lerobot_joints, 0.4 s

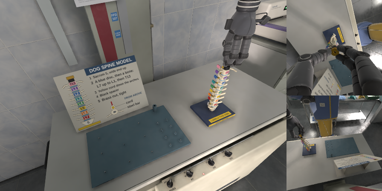R joints 145 52 -128 125 -79 30 5, 589 -334 310, 0 0 -100, -87 50 0, 13, tips 0 -20 176, 15 16 177, -15 15 177. Torso joints 654. Base. Camera 264 183 616, 69 -27 -67, -44 -89 -9
{"j1.pos": 145.2, "j2.pos": 51.5, "j3.pos": -128.4, "j4.pos": 125.3, "j5.pos": -78.8, "j6.pos": 30.0, "j7.pos": 5.3, "grip.pos": 8, "thumb_x.pos": 0.0, "thumb_y.pos": -19.5, "thumb_z.pos": 176.4, "index_x.pos": 15.2, "index_y.pos": 16.3, "index_z.pos": 176.9, "middle_x.pos": -15.2, "middle_y.pos": 15.0, "middle_z.pos": 177.3, "t1.pos": 654.3, "forward.pos": 0.0, "left.pos": 0.0, "turn_left.pos": 0.0}

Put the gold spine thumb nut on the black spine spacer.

{"j1.pos": 145.1, "j2.pos": 51.9, "j3.pos": -128.3, "j4.pos": 125.4, "j5.pos": -78.9, "j6.pos": 29.8, "j7.pos": 45.6, "grip.pos": 0, "thumb_x.pos": 0.0, "thumb_y.pos": -13.2, "thumb_z.pos": 174.6, "index_x.pos": 15.2, "index_y.pos": 11.0, "index_z.pos": 175.4, "middle_x.pos": -15.2, "middle_y.pos": 10.8, "middle_z.pos": 175.8, "t1.pos": 654.1, "forward.pos": 0.0, "left.pos": 0.0, "turn_left.pos": 0.0}
